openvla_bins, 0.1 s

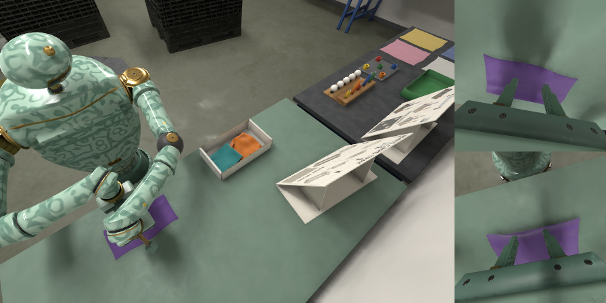R -366 205 766, -2 56 83, 80 -49 35, 51. L -294 275 715, -13 42 90, -79 51 -35, 49. Base. Camera 818, 0 -57 -82

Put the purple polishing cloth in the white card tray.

130 133 131 128 128 128 117 126 129 134 132 126 129 114 128 128 128
